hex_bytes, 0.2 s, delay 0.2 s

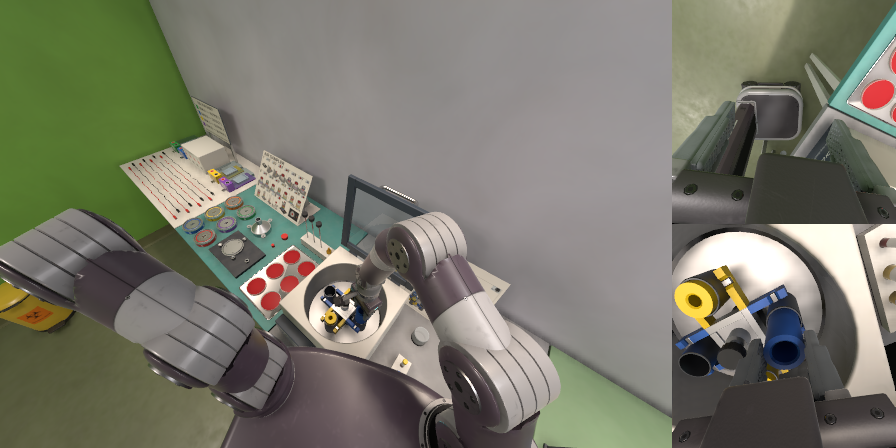R 90 738 300, 0 100 -1, 52 -1 -85, 40. L -424 668 202, -1 100 0, 43 0 90, 94. Base. Camera 1734, 0 73 68, 100 0 0

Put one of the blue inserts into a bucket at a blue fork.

7FF7FD8ED800800800A14800800800800800800000800800800
